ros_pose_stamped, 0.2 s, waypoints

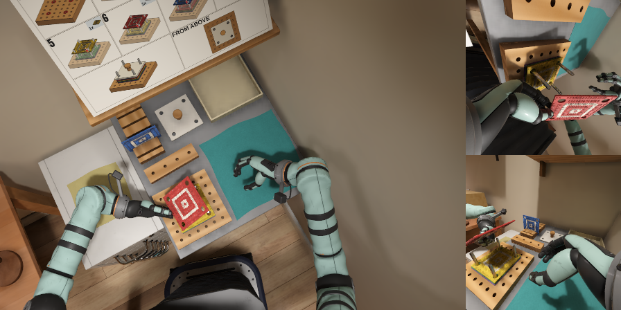R 429 -161 135, -25 59 -77, 92 39 0, 30, tips 13 18 105, 18 60 105, 4 61 105. L 383 42 108, -38 -81 45, 17 42 89, 0, tips 13 -33 104, 20 -44 106, 5 -41 104. Base. Camera 275 -95 1147, 22 -5 -97, -19 -98 1
right_pose: {position: {x: 0.4293, y: -0.1610, z: 0.1355}, orientation: {x: -0.517, y: -0.785, z: -0.189, w: 0.284}}
right_gripper: {position: 0.0298}
right_thumb: {thumb_x: 0.0128, thumb_y: 0.0182, thumb_z: 0.1046}
right_index: {index_x: 0.0177, index_y: 0.0603, index_z: 0.1049}
right_middle: {middle_x: 0.0037, middle_y: 0.0609, middle_z: 0.1049}
left_pose: {position: {x: 0.3829, y: 0.0423, z: 0.1078}, orientation: {x: 0.511, y: -0.119, z: -0.172, w: 0.834}}
left_gripper: {position: 0.0000}
left_thumb: {thumb_x: 0.0131, thumb_y: -0.0330, thumb_z: 0.1044}
left_index: {index_x: 0.0201, index_y: -0.0445, index_z: 0.1056}
left_middle: {middle_x: 0.0051, middle_y: -0.0405, middle_z: 0.1041}
base: {forward: 0.0000, left: 0.0000, turn_left: 0.000}

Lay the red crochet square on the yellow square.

right_pose: {position: {x: 0.4294, y: -0.1609, z: 0.1354}, orientation: {x: -0.517, y: -0.785, z: -0.189, w: 0.284}}
right_gripper: {position: 0.0303}
right_thumb: {thumb_x: 0.0129, thumb_y: 0.0183, thumb_z: 0.1047}
right_index: {index_x: 0.0177, index_y: 0.0606, index_z: 0.1049}
right_middle: {middle_x: 0.0037, middle_y: 0.0609, middle_z: 0.1048}
left_pose: {position: {x: 0.3824, y: 0.0438, z: 0.1079}, orientation: {x: 0.562, y: -0.098, z: -0.195, w: 0.798}}
left_gripper: {position: 0.0005}
left_thumb: {thumb_x: 0.0160, thumb_y: -0.0398, thumb_z: 0.1023}
left_index: {index_x: 0.0186, index_y: -0.0378, index_z: 0.1027}
left_middle: {middle_x: 0.0050, middle_y: -0.0395, middle_z: 0.1036}
